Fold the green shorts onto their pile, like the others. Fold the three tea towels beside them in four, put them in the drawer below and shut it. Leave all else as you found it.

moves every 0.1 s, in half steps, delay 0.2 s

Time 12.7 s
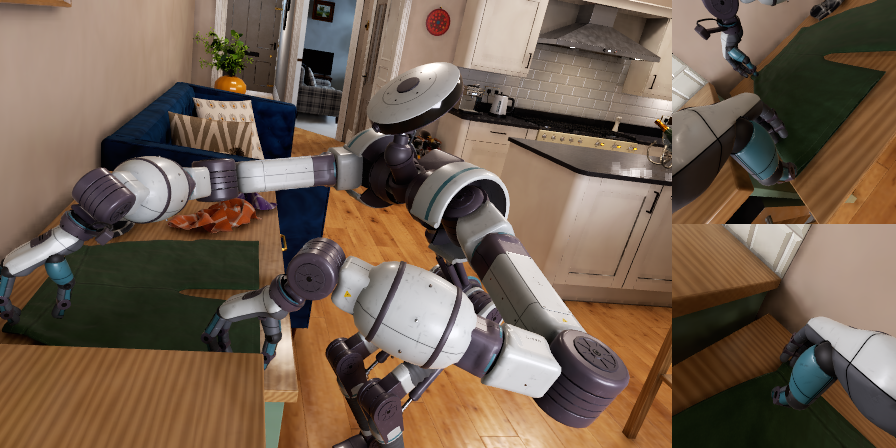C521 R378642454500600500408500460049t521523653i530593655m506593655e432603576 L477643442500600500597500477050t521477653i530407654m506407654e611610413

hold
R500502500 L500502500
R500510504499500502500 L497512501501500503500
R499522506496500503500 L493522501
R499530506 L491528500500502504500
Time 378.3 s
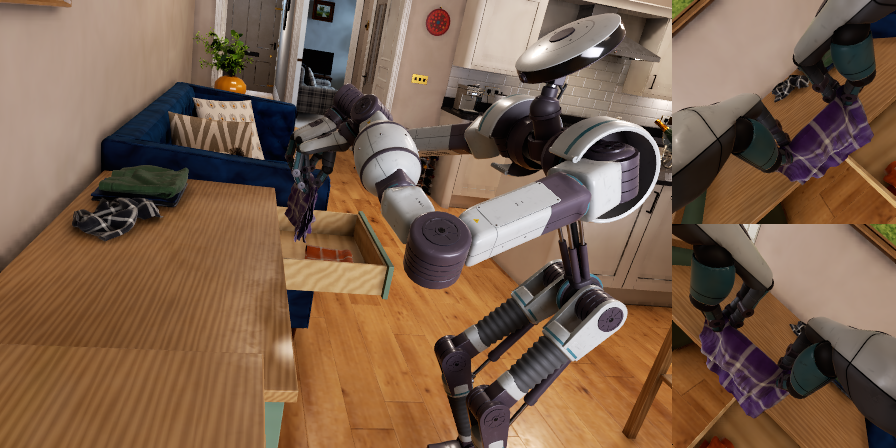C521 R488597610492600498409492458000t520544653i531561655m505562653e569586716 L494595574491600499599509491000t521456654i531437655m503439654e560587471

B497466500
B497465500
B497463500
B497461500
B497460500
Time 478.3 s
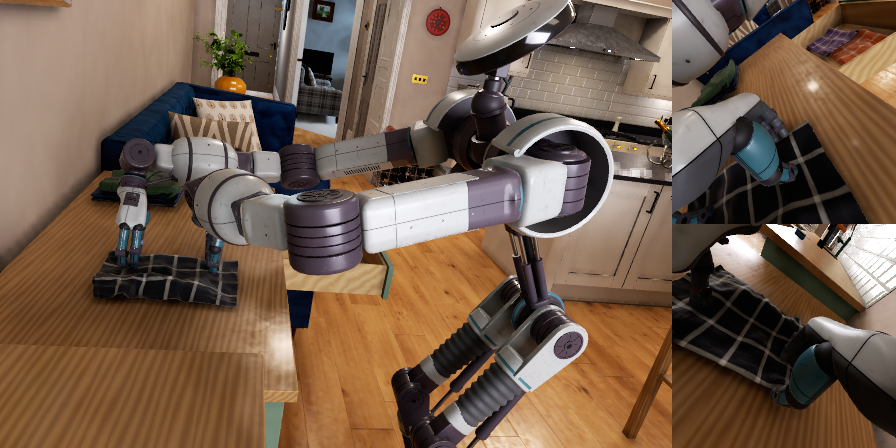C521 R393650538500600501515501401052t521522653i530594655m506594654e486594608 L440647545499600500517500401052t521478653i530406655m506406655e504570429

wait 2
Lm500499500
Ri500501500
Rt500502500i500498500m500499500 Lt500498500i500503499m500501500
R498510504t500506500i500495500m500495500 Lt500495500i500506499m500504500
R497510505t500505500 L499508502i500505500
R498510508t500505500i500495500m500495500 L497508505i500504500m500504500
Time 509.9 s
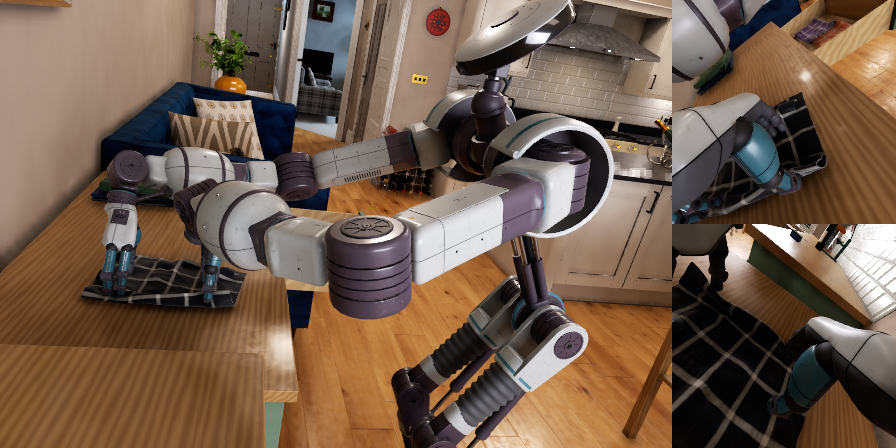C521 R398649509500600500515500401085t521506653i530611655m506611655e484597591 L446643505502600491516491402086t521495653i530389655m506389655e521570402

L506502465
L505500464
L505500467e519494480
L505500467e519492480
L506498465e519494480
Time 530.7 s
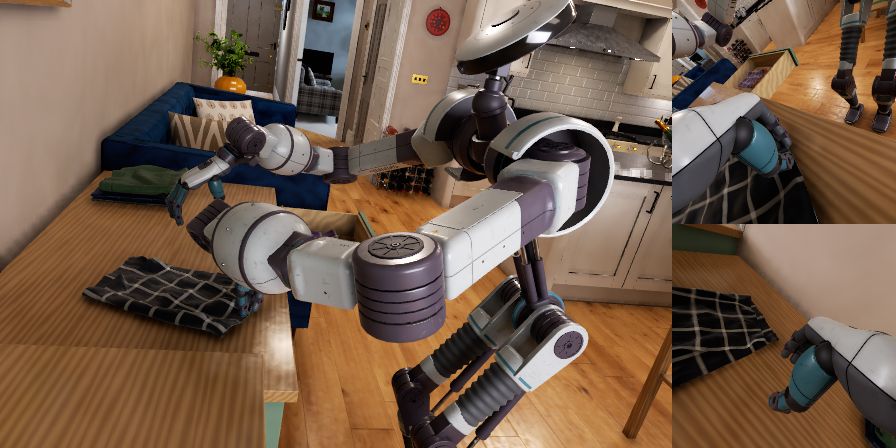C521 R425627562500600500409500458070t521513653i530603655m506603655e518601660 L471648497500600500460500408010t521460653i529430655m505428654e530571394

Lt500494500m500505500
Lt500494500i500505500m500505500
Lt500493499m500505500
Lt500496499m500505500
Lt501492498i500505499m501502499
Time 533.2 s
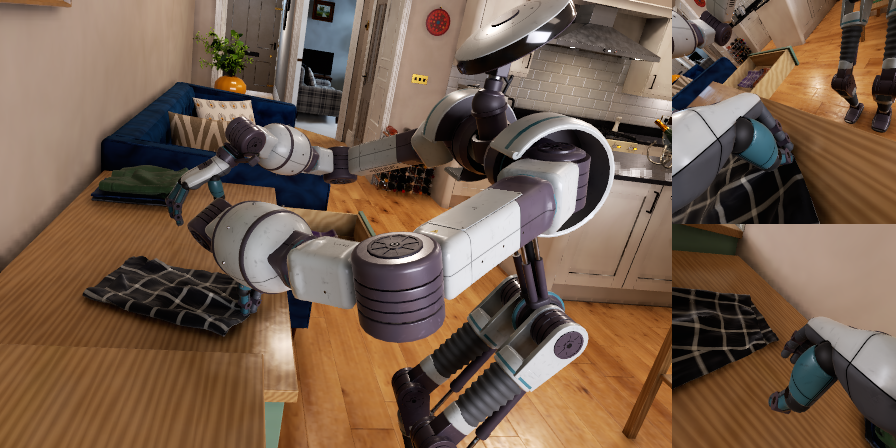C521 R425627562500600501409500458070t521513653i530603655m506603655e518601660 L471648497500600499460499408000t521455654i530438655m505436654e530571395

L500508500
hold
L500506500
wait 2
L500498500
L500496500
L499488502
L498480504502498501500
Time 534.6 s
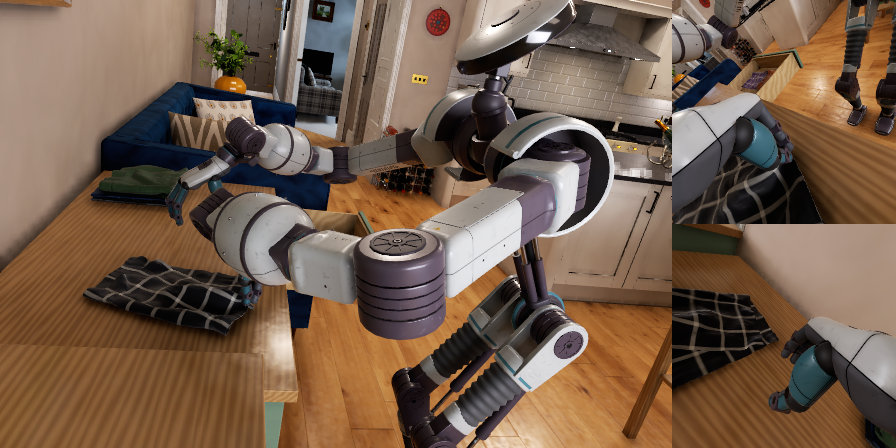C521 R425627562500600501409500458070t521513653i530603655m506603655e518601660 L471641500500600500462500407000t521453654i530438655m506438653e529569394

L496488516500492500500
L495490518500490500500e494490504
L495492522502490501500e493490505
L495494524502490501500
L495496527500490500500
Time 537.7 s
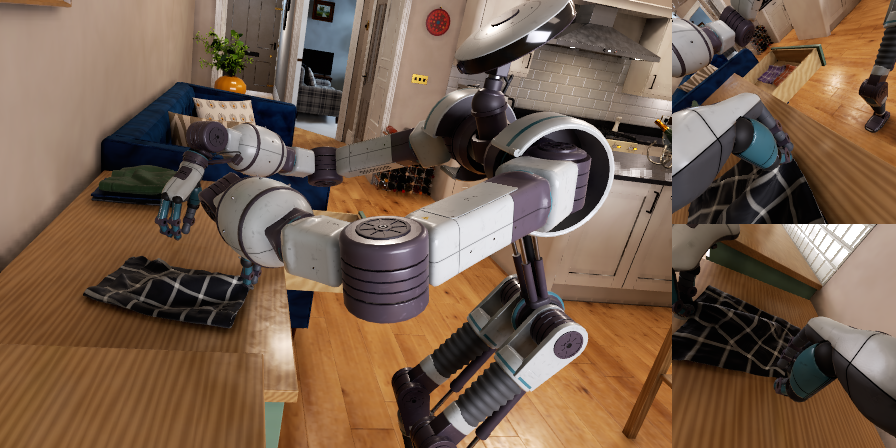C521 R419631544500600501467501406020t522538653i530578655m506578655e504600644 L468637511500600501476501403000t521453654i530438655m506438653e525568398

R493504474500468500500
R490502475500470500500
R490504475500470500500
R492506476500470500500e472488461
R494504477500472500500
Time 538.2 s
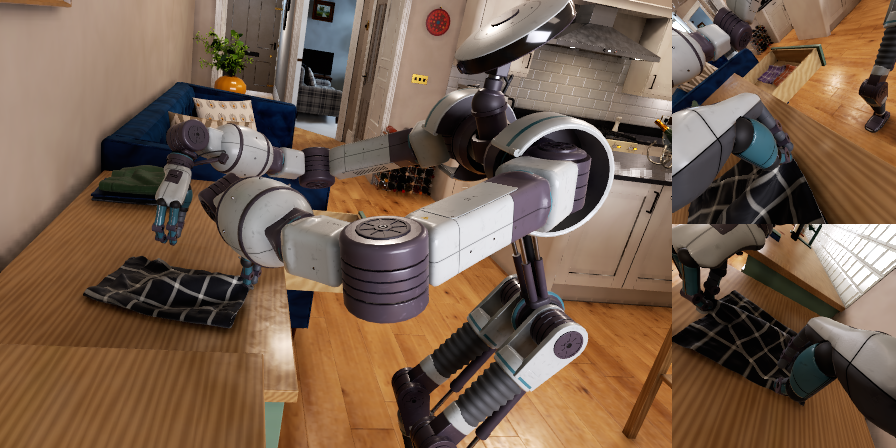C521 R416632538500600500495500400019t522538653i530578655m506578655e497600633 L468637511500600501476501403000t521453654i530438655m506438653e525568398

R494502481500476500500
R494502486502480501500
R496502489502486501500
hold
hold
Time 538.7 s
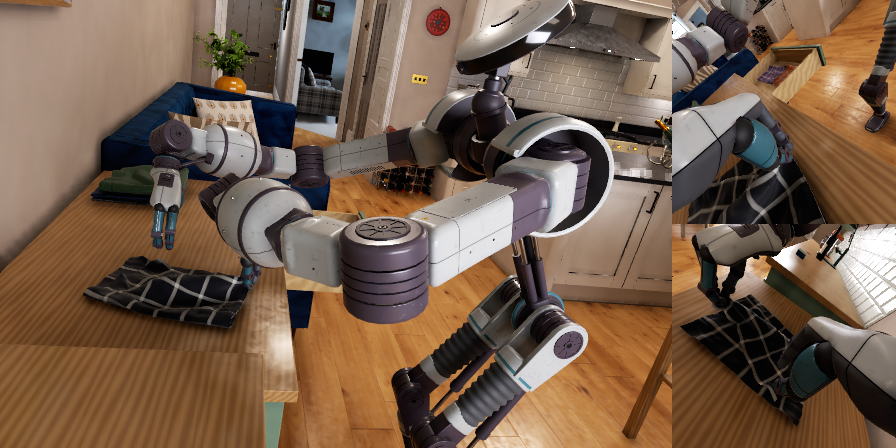C521 R415633533500600500516500401019t522538653i530578655m506578655e492597625 L468637511500600501476501403000t521453654i530438655m506438653e525568398

hold
R500500500
hold
L501500503
L498500508500498500500
L497502514500496500500e492494507
L496502521500494500500
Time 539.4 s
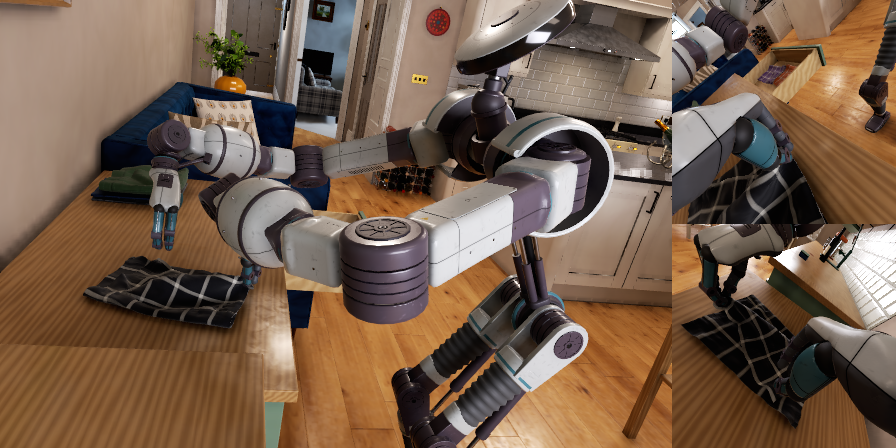C521 R415632533500600500516500401019t522538653i530578655m506578655e492597625 L468637512500600501477501403000t521453654i530438655m506438653e524568399

L495502527500492500500
L495506531498490499500
L495510531500488500500
L495512529499488502500
L495514524499490502500
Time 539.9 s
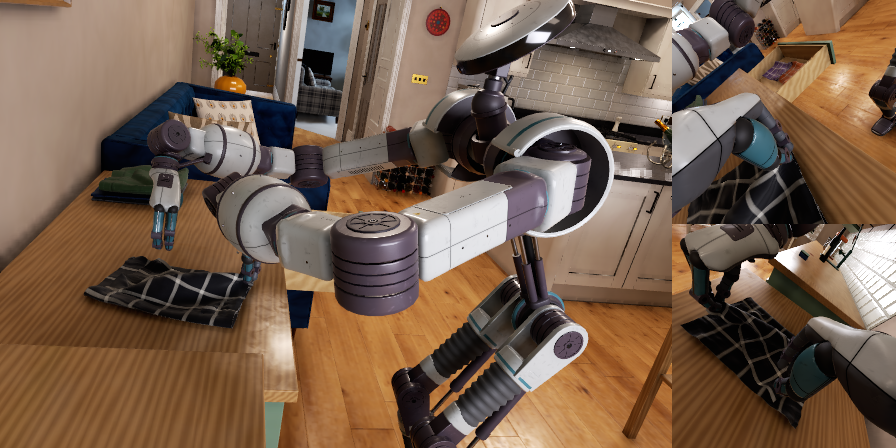C521 R415633533500600500516500401019t522538653i530578655m506578655e492597625 L467639520501600500486500401000t521453654i530438655m506438653e521568402

L496516521500492500500
L496518516500494500500e493502510
L496514512502494501500
L496508507
hold
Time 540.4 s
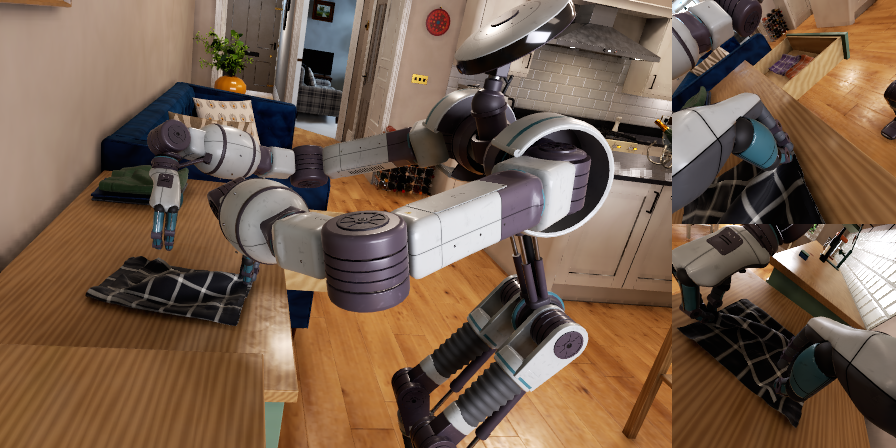C521 R415632533500600500516500401019t522538653i530578655m506578655e492597625 L466642524500600500492500400000t521453654i530438655m506438653e519568405

hold
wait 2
R498506499500502500500
R497512496500506500500 L500502500
R498522495498512499500 L501504498
R499528493498516499500 L499506497
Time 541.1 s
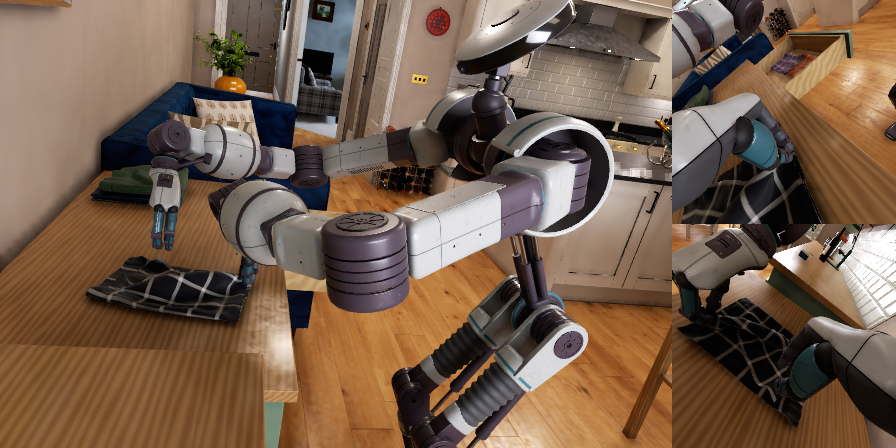C521 R414633533500600500515500401019t522538653i530578655m506578655e492598625 L466643524500600500492500400000t521453654i530438655m506438653e519569405

R498534490500518500500 L499508497
R498536490500520500500 L498508499498500499500
R498536490500520500500 L499506497
R497534492499516502500 L499506497
R496524494499512502500
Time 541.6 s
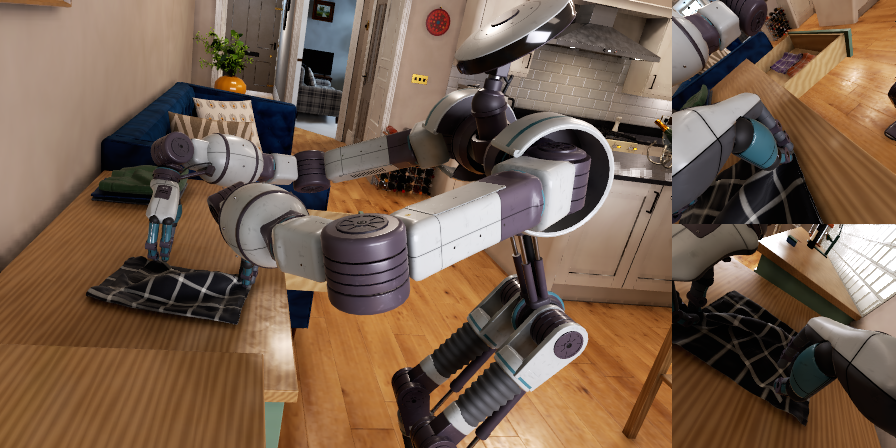C521 R414641530501600500499500400019t522538653i530578655m506578655e495603626 L465645524500600500492500400000t521453654i530438655m506438653e519570406

R500516496499510502500 L500504500
hold
R500502500
hold
hold
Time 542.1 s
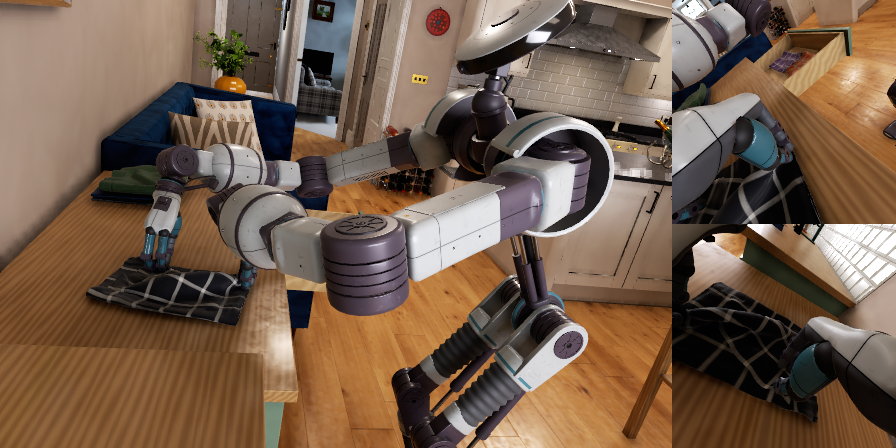C521 R414646529500600500491500400019t522538653i530578655m506578655e497605626 L465646523500600499492499400000t521453654i530438655m506438653e519570406

hold
L500502500
L500506500
L500506500
L500506500
L500506500
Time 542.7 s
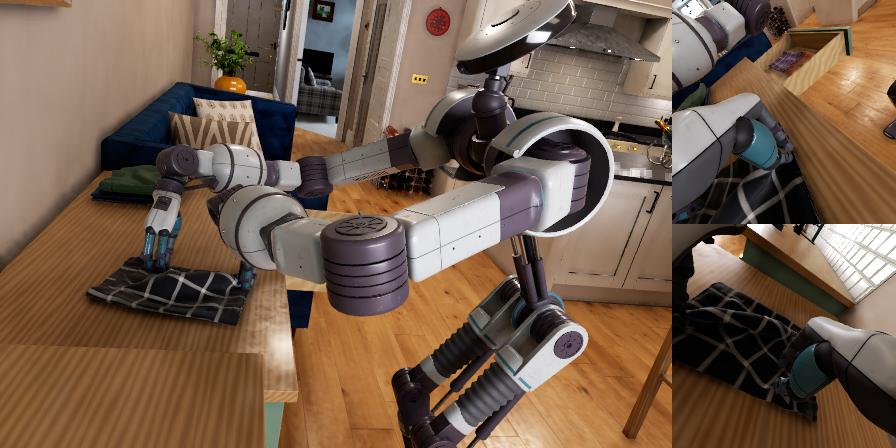C521 R414646529500600500491500400019t522538653i530578655m506578655e497605626 L465646523500600499492499400000t521453654i530438655m506438653e519571406

hold
hold
L500504500
hold
L500506500
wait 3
R500506500
R500510500
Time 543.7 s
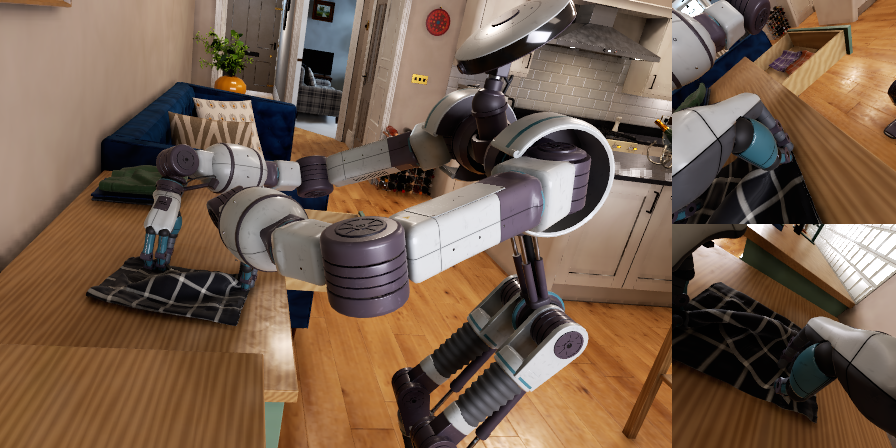C521 R414646529500600500491500400019t522538653i530578655m506578655e497605626 L465647523500600499492499400000t521453654i530438655m506438653e519571406

R500512500501500498500
R497510501
hold
R500502500
hold
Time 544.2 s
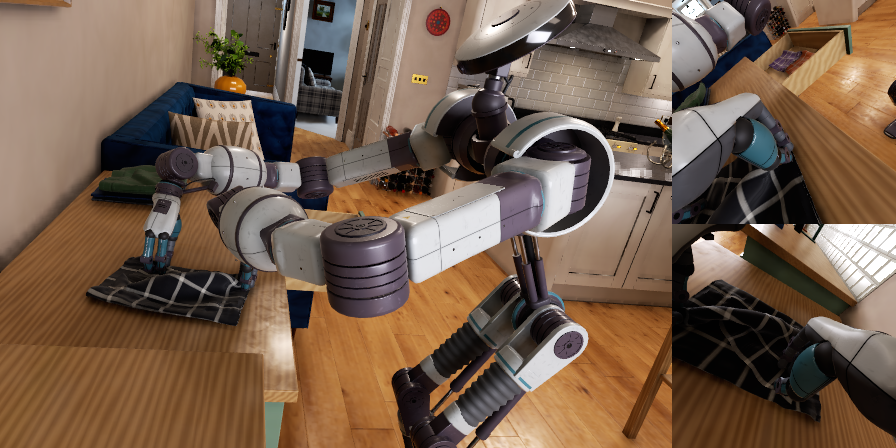C521 R414648529500600500491500400019t522538653i530578655m506578655e497606626 L465647523500600499492499400000t521453654i530438655m506438653e519571406

hold
hold
R498502499
R498504499
R500504500
hold
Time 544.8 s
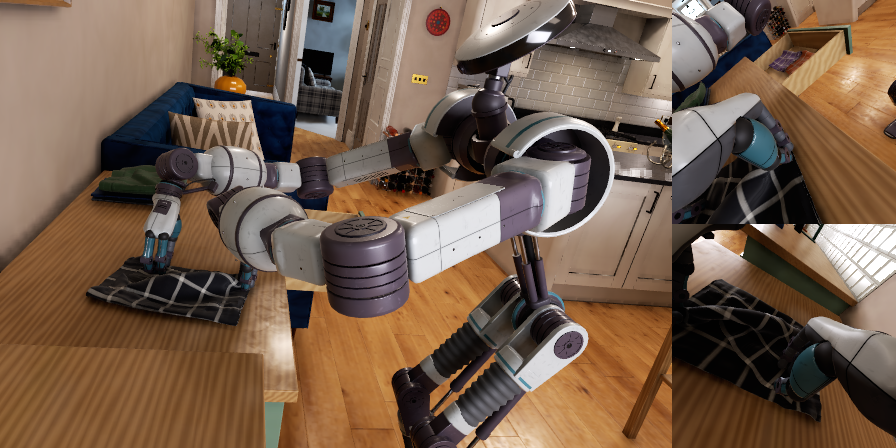C521 R414648529500600500491500400019t522538653i530578655m506578655e497606626 L465647523500600499492499400000t521453654i530438655m506438653e519571406

R500502500
hold
R498504499
hold
R500504500
hold
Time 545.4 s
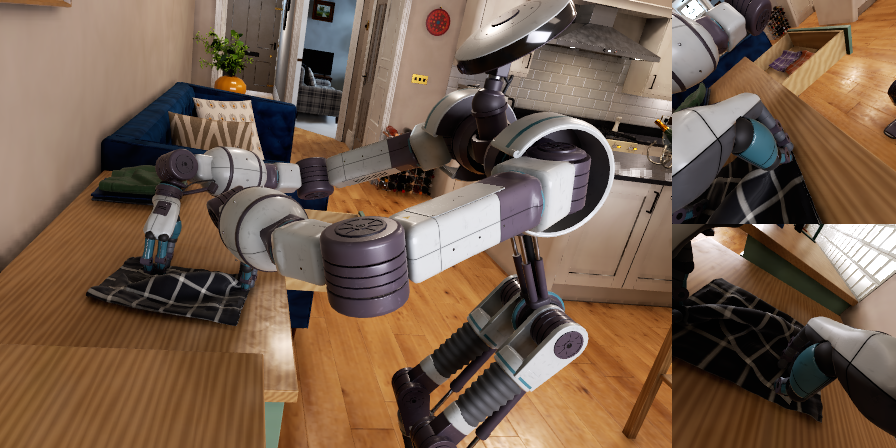C521 R414649529500600500491500400019t522538653i530578655m506578655e497606626 L465647523500600499492499400000t521453654i530438655m506438653e519571406

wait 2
R497502501
R496502503
R494504504498496499500
R493504505
R490504506500494500500
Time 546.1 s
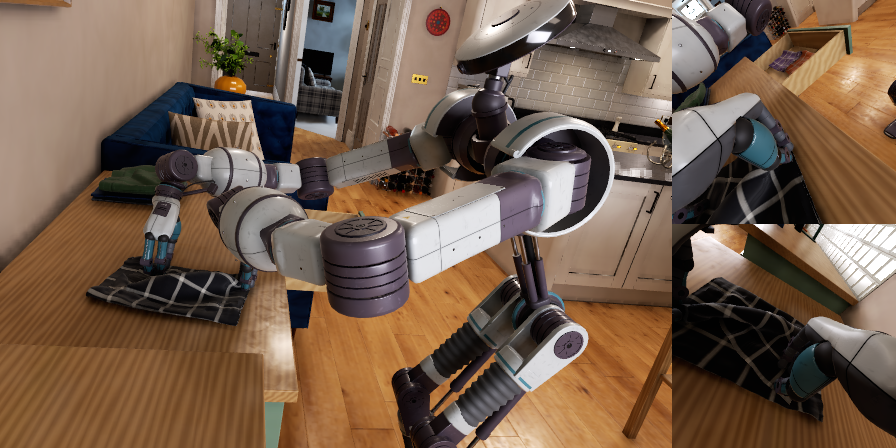C521 R414649529500600500491500400019t522538653i530578655m506578655e497606625 L465647523500600499492499400000t521453654i530438655m506438653e519571406

R487504507502492501500t499499500
R485504508500492500500
R485504508500492500500i500501499 L501506498
R487504509500492500500
R487504509500492500500t499498500 L500506500
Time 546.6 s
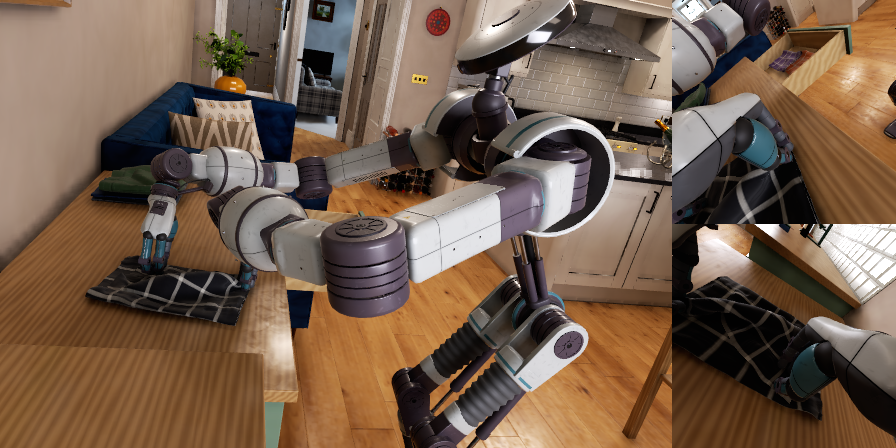C521 R411650531501600499497499400019t522539653i530578655m506578655e496605623 L465647523500600499492499400000t521453654i530438655m506438653e519571406

R487502509500492500500t498498500
R486502506500494500500i500500501
R488504505500494500500t498498501
R492504503t499498501
R495502502502498501500i500499500
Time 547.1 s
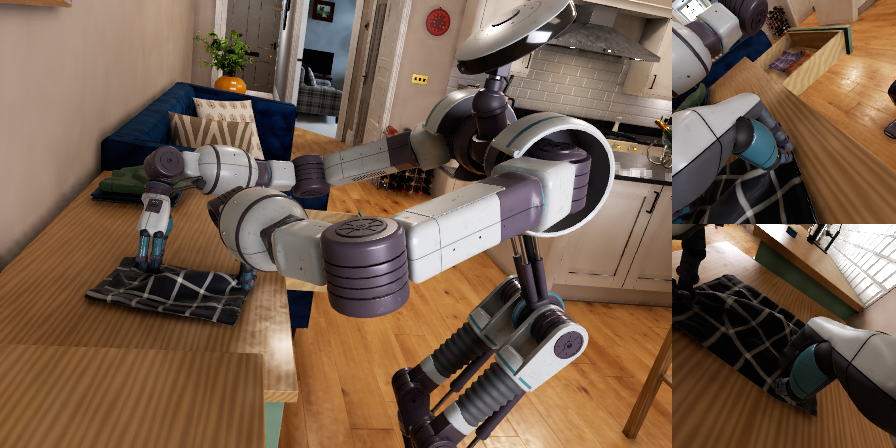C521 R408650533501600499504499400020t521538653i530579655m506578655e494603620 L465647523500600499492499400000t521453654i530438655m506438653e519571406

hold
R499504502
hold
R499504502
L498500499
L497500501500500496500
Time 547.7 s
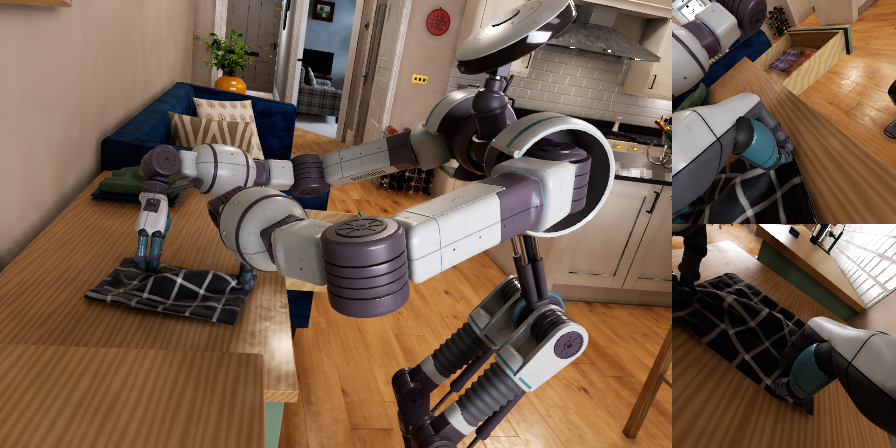C521 R407650533500600500506500400020t521538653i530578655m506578655e493603620 L465647523500600499492499400000t521453654i530438655m506438653e519571406

L496500500500500491500
L493500501501500489500
Rt500498500 L488498501500500487500
L486500502500500487500
L486502502499500488500
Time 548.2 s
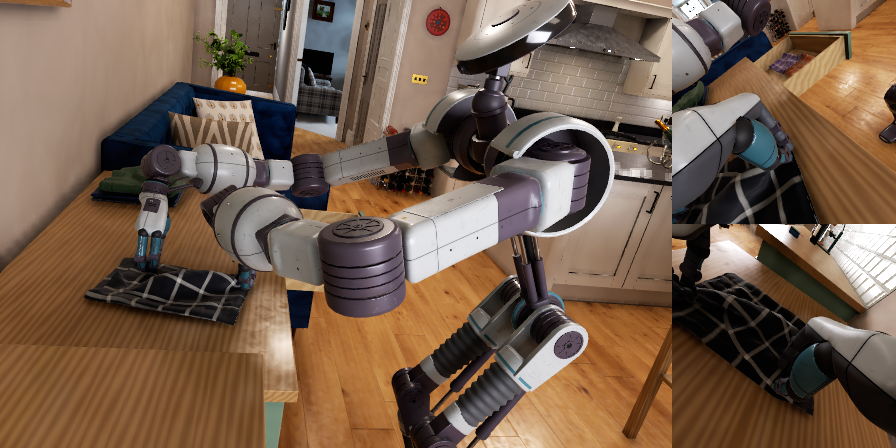C521 R407650533500600500505500400020t521538653i530578655m506578655e493603620 L464646523507600500492500400000t521453654i530438655m506438653e518572408

L488504501498500490500
L493502501
Rt500499500
hold
Ri500500499
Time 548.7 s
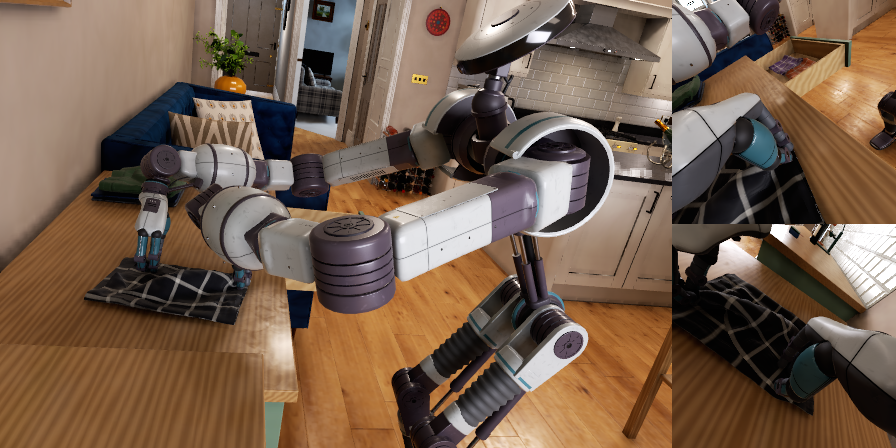C521 R407650533500600500506500400020t521537653i530578655m506578655e493603620 L462647524514599499492500400000t521453654i530438655m506438653e515573411

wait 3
Ri500500501
L498504499
L500506500
L500506500
L500506500
hold
Rt501499501 L500506500
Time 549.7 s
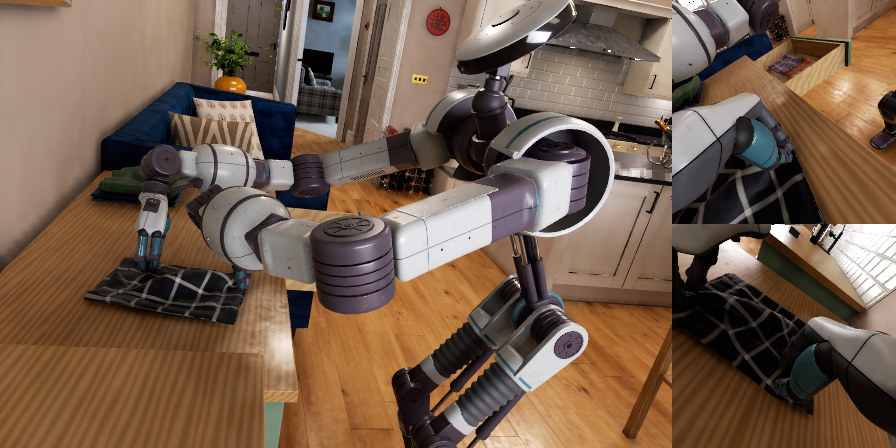C521 R407649533500600500506500400020t521538654i530578655m506578655e493603620 L462647524514599499492500400000t521453654i530438655m506438653e516574411

hold
L500508500
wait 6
R497502501498498499500t501499500
R493502501
R489502499500496500500
R487502498500496500500
R485502499500494500500t499499500
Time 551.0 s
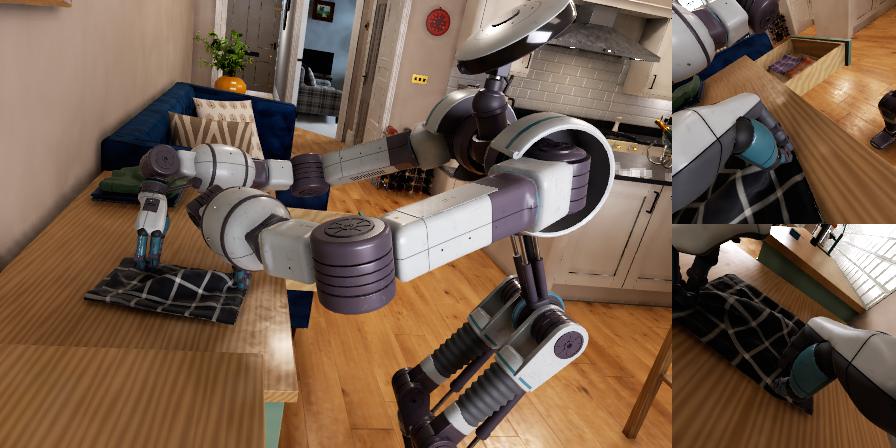C521 R406649533500600500507500400020t523538653i530578655m506578655e493602619 L462647524514599499492500400000t521453654i530438655m506438653e516574411

R484502501500494500500
R485502499500494500500
R485502499500494500500t498499500
R484502501
R487502500500496500500t498499500
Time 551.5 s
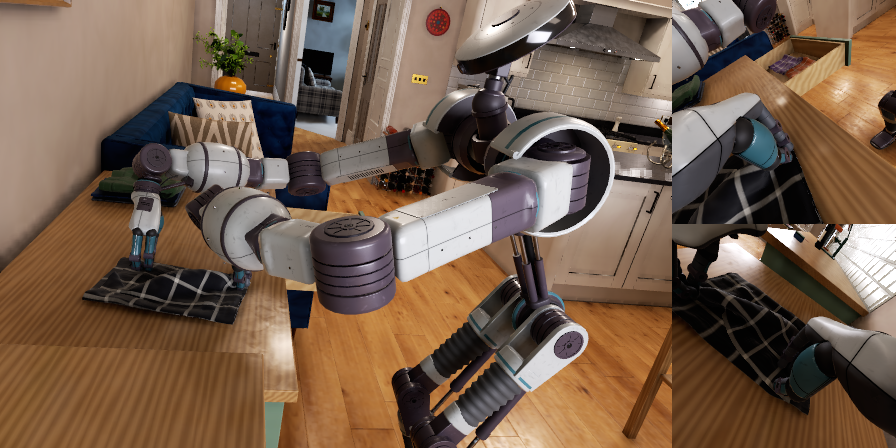C521 R402649533500600500513500401020t522538653i530578655m506578655e490600614 L462647524514599499492500400000t521453654i530438655m506438653e516574411

R491502500500496500500
R494502499t498499500
hold
hold
hold
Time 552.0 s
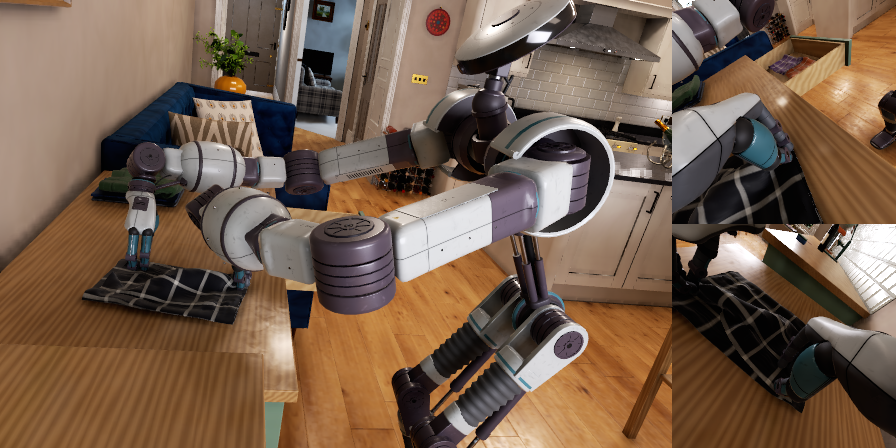C521 R401649533500600500515500401020t521537653i530578655m506578655e489599611 L462647524514599499492500400000t521453654i530438655m506438653e516574411

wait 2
R497502501
R495502502t500500501
R493502501500498500500t500500501
R490504502
R486504502500498500500t500500499
R483504503
R483504503499498502500
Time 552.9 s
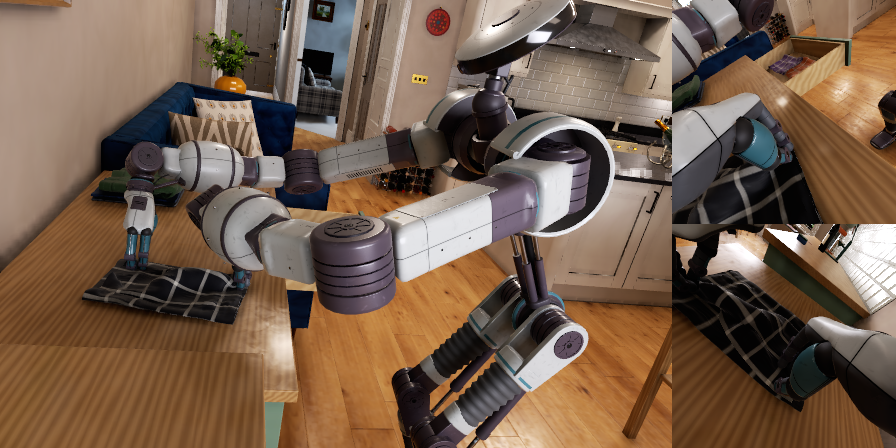C521 R399649534501600500516500401019t522538654i530578655m506578655e488598610 L462647524514599499492500400000t521453654i530438655m506438653e516574411

R483502503
R483502503500496500500
R485502504t499498501
R487502503
R490502502
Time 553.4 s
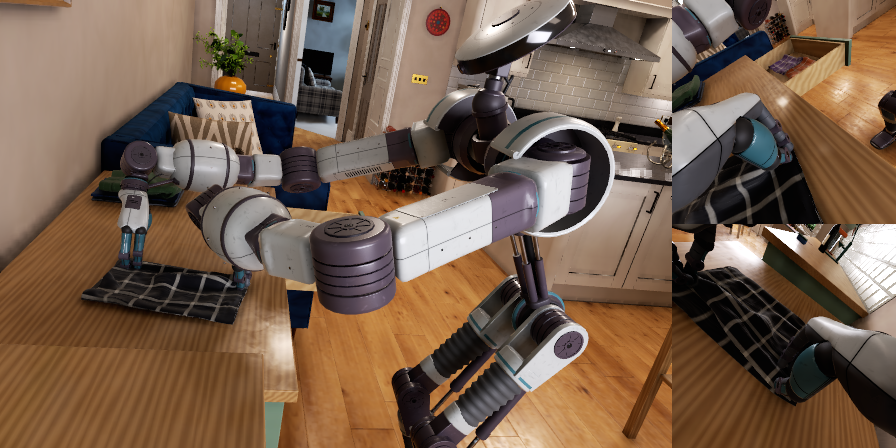C521 R395650534500600499518499402019t522538653i530578655m506578655e485595605 L462647524514599499492500400000t521453654i530438655m506438653e516574411

hold
hold
hold
Rt498498501 L501506503
L502506505t504470487i498517492m501504497
Rt498498500 L501506507t502493496i499494500m500489500
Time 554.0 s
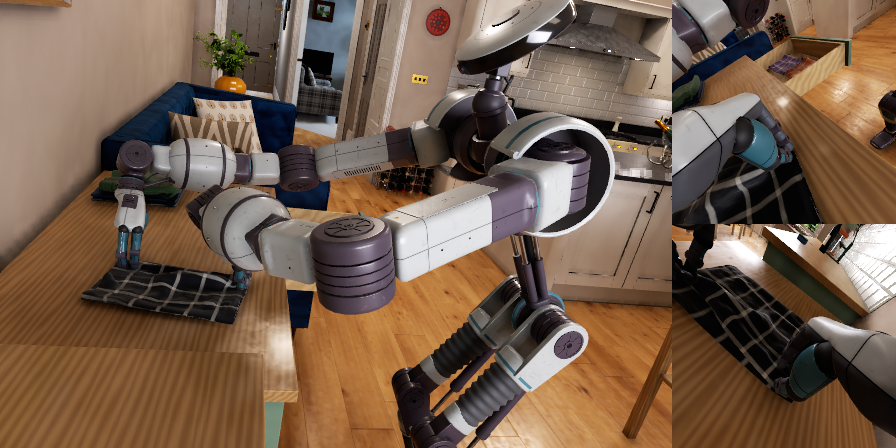C521 R394650535500600500518499402019t522538653i530578655m506578655e485594604 L462647524514599499492500400000t521453654i530438655m506438653e516574411

L501506507t501514499i499479500m500477501
L501506507t501520500i498475500m500481501
Rt498498500 L501504507t501523501i499477499m500479502
Rt498498500 L501504507t500511500i499489499m500483502
L501504507t500505500i500498500m500485502
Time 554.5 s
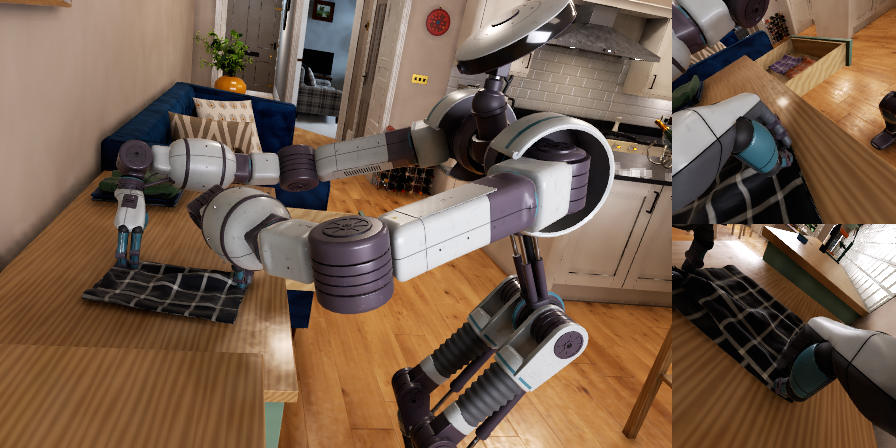C521 R394650535500600500518500402020t521538653i530578655m506578655e485594604 L462647525514599499492500400026t522466653i530418655m506421652e515574412

Rm500500499 L501504507t500500501m500489503
L501504507t500497500i500498500m500492502
L501504507t500490499i500501499m500499501
Rt499499500 L501504507t500486497i500505499m500503500
L501504507t501482496i500510499m500506500
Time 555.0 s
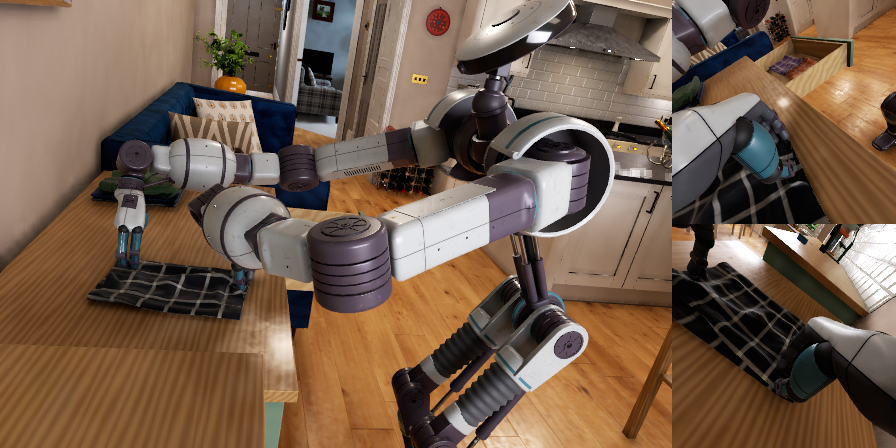C521 R394650535500600500518500402020t521537653i530578655m506578654e485594604 L462647527513599499492500400041t522471653i530410654m506409653e514574413

L501504507i500508499
Rt500499500 Lt499512503i500497501m500500502
Ri500500499
L500504500t499516503
Rt500499501m500500501 Lm500497502
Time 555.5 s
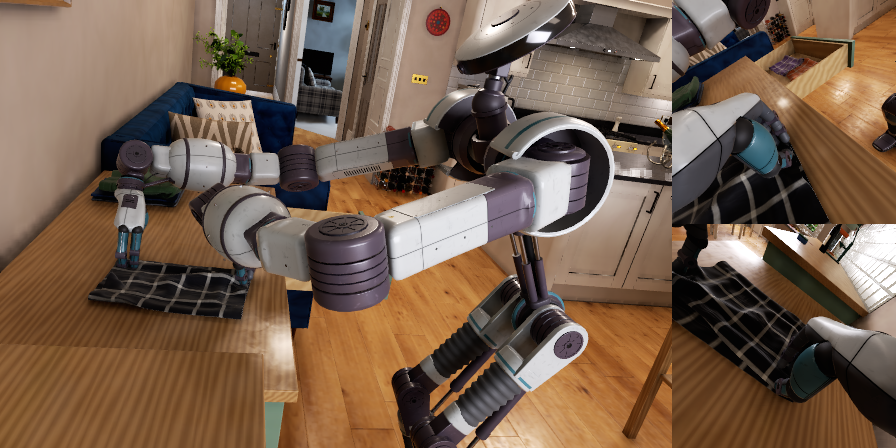C521 R394650535500600500518499402020t521537653i530578655m506578654e485594604 L463647528514599499492500400030t521465653i530415654m506415653e514575414

Rm500501500 Lm500496502
Rt501504499i500498500m500499500
Rt501508498i500495499m500497499
R499498502t501507498i500496499m500498499 L500500500m500495502
R500486500t500503500i500498500m500499500 L502490501m500495503
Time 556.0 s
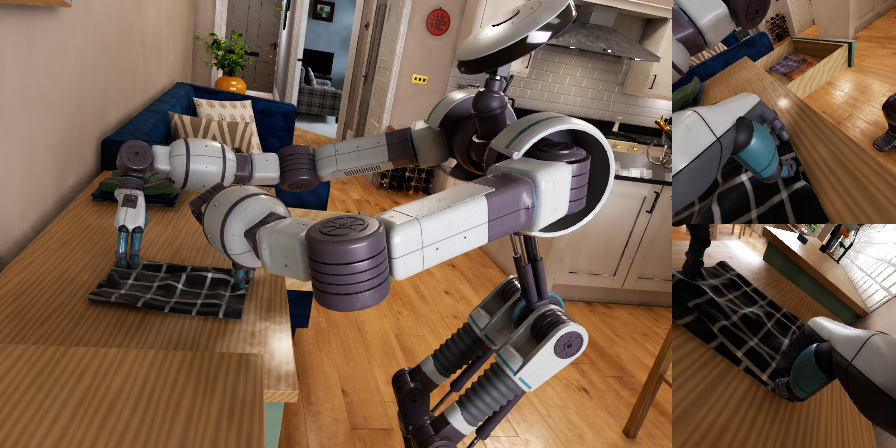C521 R394650535500600500518500402016t522540652i530576654m506577654e485594604 L463647528514599499492500400037t521471653i530413654m506415654e514575414

R500472500502500501500t500499500i500501500 L502476501499500502500m500495502
R503458499501502503500t499494501i500504501m500502501 L501460498499498506500m500497501e502470487
R511450505500506500500i500504501 L502450487499494511500m500501499e508460475
R516464508 L502462483500494509500m500503498
R510486507500502500500t500498501
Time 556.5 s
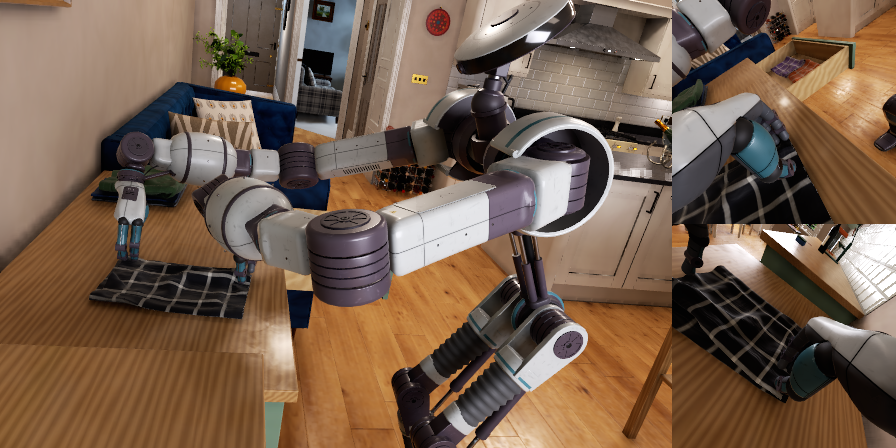C521 R395640535499600500516500401018t521539653i530578654m506578654e485593608 L463638527508600499495499400039t521471653i530413654m506410656e515569411

hold
hold
R500502500 L498500499
hold
hold
